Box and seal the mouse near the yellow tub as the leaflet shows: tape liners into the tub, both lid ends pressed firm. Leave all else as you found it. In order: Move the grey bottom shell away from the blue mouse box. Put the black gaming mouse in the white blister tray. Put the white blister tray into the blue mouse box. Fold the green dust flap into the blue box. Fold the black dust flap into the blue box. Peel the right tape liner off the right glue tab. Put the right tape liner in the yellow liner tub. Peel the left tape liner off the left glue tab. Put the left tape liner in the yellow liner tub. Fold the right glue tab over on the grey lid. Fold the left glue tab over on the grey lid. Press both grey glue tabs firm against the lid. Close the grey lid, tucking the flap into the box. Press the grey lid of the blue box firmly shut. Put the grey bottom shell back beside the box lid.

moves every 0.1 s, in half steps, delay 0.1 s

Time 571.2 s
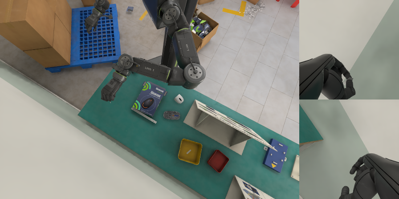C572 R402699444457588478459459419018t514518590i514561591m505537562r491534555l482533550e431638542 L450662307484582445564551557000t513466590i516459591m506462552r491464547l482465543e546641326

hold
L535522485498492499500
L566546469498482499500
L593564456496474498500
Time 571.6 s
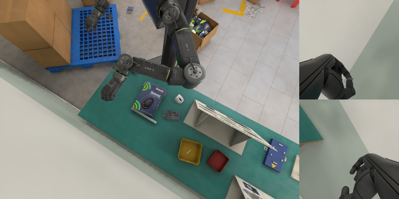C572 R402699445457588478459459419018t514518590i514561591m505537562r491534555l482533550e431638542 L451662307484582445563551558000t513466590i516459591m506462552r491464547l482465543e547641326

L601568454496472498500
L604568453495472497500
L602570452495472497500
L602570452495472497500
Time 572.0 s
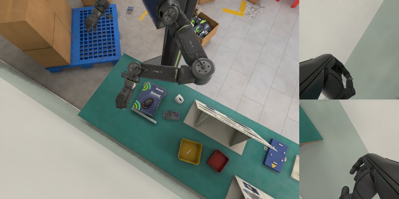C572 R402699445457588478459459419018t514518590i514561591m505537562r491534555l482533550e431638542 L467674299493581441555552565000t513466590i516459591m506462552r491464547l482465543e557635329

L602570452496472498500
L602570452496472498500
L602568452496472498500
L602568452496470498500
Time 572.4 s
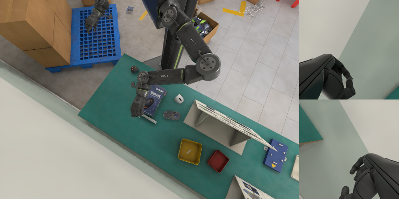C572 R402699445457588478459459419018t514518590i514561591m505537562r491534555l482533550e431638542 L484686291503579439544554572000t513466590i516459591m506462552r491464547l482465543e562630331

L600564451496470495500
L598562450496470495500
L596558451495470497500
L594556450496470498500
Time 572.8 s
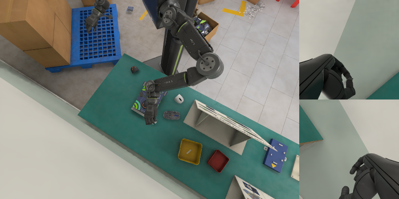C572 R402699445457588478459459419018t514518590i514561591m505537562r491534555l482533550e431638542 L501697282515578439533555577000t513466590i516459591m506462552r491464547l482465543e563630331

L592552449496468498500
L590548448495468497500
L588546449495466497500
L586544448495468497500
